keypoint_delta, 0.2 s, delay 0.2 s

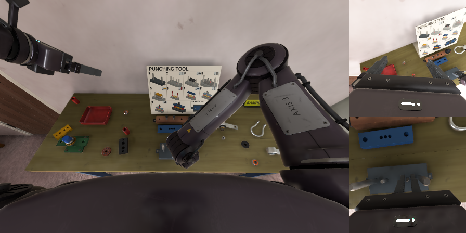R 44 602 187, 0 92 39, 100 0 0, 16. L -298 226 341, 21 74 64, 89 13 -43, 110. Base. Head 0 57. Camera 651, 0 84 54, 100 0 0

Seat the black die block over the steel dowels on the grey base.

R499500499 L500501500500499501500499501 B500500500 E501499
